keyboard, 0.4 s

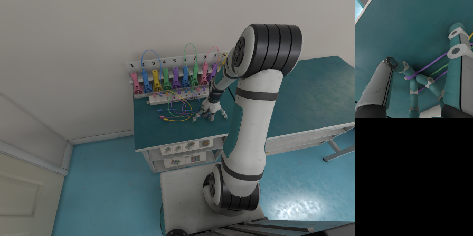R 192 747 525, 0 100 0, -11 0 99, 11, tips 0 -14 132, 104 -34 137, 7 11 133, -8 12 131, -104 -34 137. Base. Head -10 56. Camera 756, 0 83 56, 100 0 0

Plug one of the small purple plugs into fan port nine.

> d1 r20 s1 x11 thumb 0 -2 1 index -8 2 5 middle 1 1 1 little 7 2 3
